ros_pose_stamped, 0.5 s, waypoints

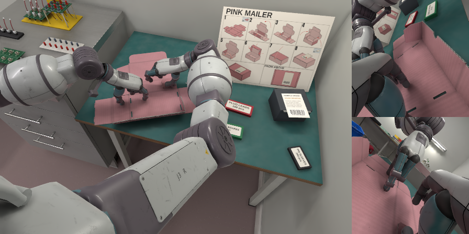R 756 -152 30, 7 42 -90, -26 88 39, 33, tips 24 22 137, 23 96 140, 9 54 93. L 645 -71 23, 9 4 -99, -46 89 0, 48, tips 21 -11 153, 21 -105 155, 9 -54 91. Base. Camera 103 -372 740, 56 12 -82, 21 -98 0
right_pose: {position: {x: 0.7556, y: -0.1516, z: 0.0301}, orientation: {x: -0.121, y: 0.968, z: 0.209, w: 0.060}}
right_gripper: {position: 0.0325}
right_thumb: {thumb_x: 0.0243, thumb_y: 0.0222, thumb_z: 0.1374}
right_index: {index_x: 0.0234, index_y: 0.0957, index_z: 0.1401}
right_middle: {middle_x: 0.0085, middle_y: 0.0544, middle_z: 0.0926}
left_pose: {position: {x: 0.6452, y: -0.0712, z: 0.0231}, orientation: {x: -0.234, y: 0.971, z: 0.011, w: 0.049}}
left_gripper: {position: 0.0480}
left_thumb: {thumb_x: 0.0212, thumb_y: -0.0113, thumb_z: 0.1534}
left_index: {index_x: 0.0214, index_y: -0.1051, index_z: 0.1546}
left_middle: {middle_x: 0.0086, middle_y: -0.0543, middle_z: 0.0907}
base: {forward: 0.0000, left: 0.0000, turn_left: 0.000}

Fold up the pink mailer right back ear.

right_pose: {position: {x: 0.7583, y: -0.1546, z: 0.0330}, orientation: {x: -0.121, y: 0.968, z: 0.210, w: 0.061}}
right_gripper: {position: 0.0346}
right_thumb: {thumb_x: 0.0223, thumb_y: 0.0201, thumb_z: 0.1385}
right_index: {index_x: 0.0239, index_y: 0.0953, index_z: 0.1394}
right_middle: {middle_x: 0.0085, middle_y: 0.0539, middle_z: 0.0922}
left_pose: {position: {x: 0.6446, y: -0.0691, z: 0.0138}, orientation: {x: -0.234, y: 0.971, z: 0.019, w: 0.045}}
left_gripper: {position: 0.0516}
left_thumb: {thumb_x: 0.0216, thumb_y: -0.0087, thumb_z: 0.1538}
left_index: {index_x: 0.0216, index_y: -0.1072, index_z: 0.1547}
left_middle: {middle_x: 0.0087, middle_y: -0.0543, middle_z: 0.0908}
base: {forward: 0.0001, left: -0.0009, turn_left: 0.000}
